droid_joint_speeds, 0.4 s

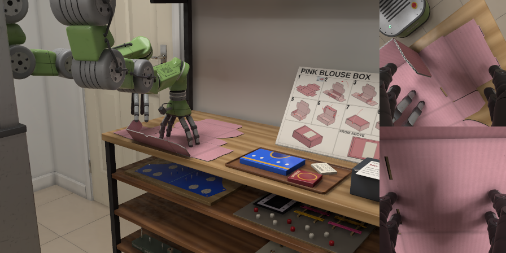R joints -19 15 49 28 36 -111 -34, 568 -29 795, 1 0 -100, 1 100 0, 126, tips 18 -74 147, 18 74 147, -18 74 147, -18 -74 147. L joints -6 3 67 31 51 -135 -70, 539 150 862, -10 0 -100, 59 81 -5, 126, tips 19 75 147, 18 -74 146, -18 -74 146, -18 74 146. Torso joints 695. Base. Camera -516 -1045 1266, 72 64 -28, 66 -75 -1

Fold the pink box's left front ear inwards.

[-0.15, -0.59, 0.57, 0.24, 0.14, -0.28, 0.33, 0.03, -0.003, -0.003, -0.001, 0.000, 0.000, 0.000, 0.000, 0.000, 0.000, 0.000, 0.000, 0.000, 0.20, 0.34, -0.35, -0.01, -0.23, 0.45, 0.09, 0.00, 0.000, 0.000, 0.000, 0.000, 0.000, 0.000, 0.000, 0.000, 0.000, 0.000, 0.000, 0.000, 0.001, 0.000, 0.000, 0.000]
